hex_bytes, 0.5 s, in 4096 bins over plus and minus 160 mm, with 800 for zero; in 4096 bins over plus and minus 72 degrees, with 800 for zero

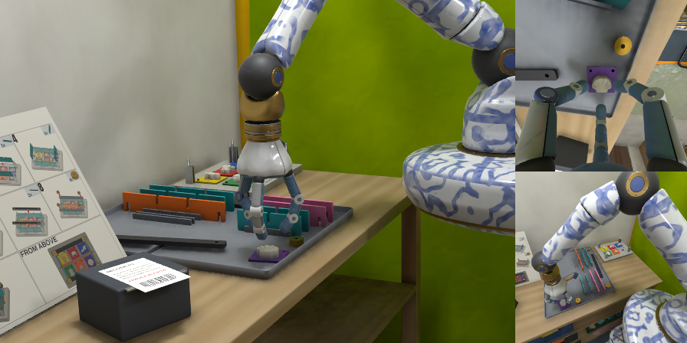R -1 427 1374, 0 100 0, 69 0 -72, 43, tips 0 -29 147, 26 15 147, -26 15 146. Base. Camera 1286, -1 24 97, 100 4 0

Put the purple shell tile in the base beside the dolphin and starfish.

7F782399D800800800B24800800800800800800800800800800800800
